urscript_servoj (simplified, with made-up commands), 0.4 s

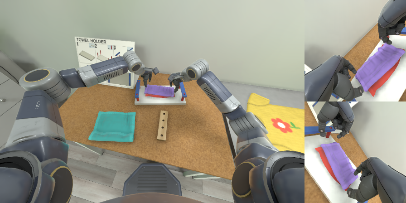R joints 36 63 -63 91 47 -78 20, 581 -135 917, 1 0 -100, 94 34 1, 24, tips 15 20 125, 15 74 125, 6 43 74, -10 40 66, -21 39 60. L joints 22 91 -92 75 70 -57 38, 617 28 927, 0 0 -100, -92 39 0, 24, tips 15 -20 125, 15 -74 125, 6 -44 74, -10 -41 66, -21 -39 60. Torso joints 519. Base. Head 0 52. Camera 110 -1 1374, 62 0 -79, 0 -100 0
right: servoj([0.6304, 1.0918, -1.1019, 1.5810, 0.8157, -1.3656, 0.3437])
right: rq_move(192)
right: set_thumb([0.015, 0.020, 0.125])
right: set_index([0.015, 0.074, 0.125])
right: set_middle([0.006, 0.043, 0.074])
right: set_ring([-0.010, 0.040, 0.066])
right: set_little([-0.021, 0.039, 0.060])
left: servoj([0.3811, 1.5857, -1.6037, 1.3136, 1.2166, -0.9944, 0.6546])
left: rq_move(191)
left: set_thumb([0.015, -0.020, 0.125])
left: set_index([0.015, -0.074, 0.125])
left: set_middle([0.006, -0.044, 0.074])
left: set_ring([-0.010, -0.041, 0.066])
left: set_little([-0.021, -0.039, 0.060])
set_torso([0.519])
set_base([0.000, 0.000, 0.0000])
set_head([0.0010, 0.9012])

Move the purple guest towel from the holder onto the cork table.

right: servoj([0.6707, 0.9666, -1.1811, 1.5680, 0.7121, -1.2422, 0.3325])
right: set_middle([0.007, 0.043, 0.074])
left: servoj([0.3800, 1.4768, -1.7036, 1.3055, 1.0747, -0.8622, 0.7337])
left: set_middle([0.006, -0.044, 0.075])
left: set_ring([-0.010, -0.041, 0.067])
set_base([0.000, 0.000, -0.0002])
